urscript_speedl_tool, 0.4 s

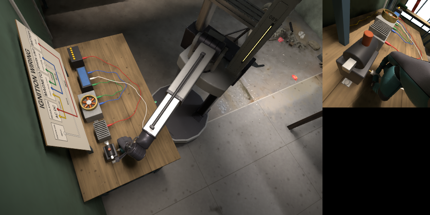R -70 1166 244, -12 97 -21, -44 14 89, 0, tips 18 38 104, 19 57 103, 7 33 70, -8 28 64, -17 31 56. Base. Camera 2019, 13 91 40, 99 -14 0

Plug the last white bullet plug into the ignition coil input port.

speedl(in_tool([0.008, 0.001, 0.002, 0.00, 0.00, 0.00]), a=5)
rq_move(255)
set_thumb([0.000, 0.000, 0.000])
set_index([0.000, 0.000, 0.000])
set_middle([0.000, 0.000, 0.000])
set_ring([0.000, 0.000, 0.000])
set_little([0.000, 0.000, 0.000])
set_base([0.000, 0.000, 0.000])
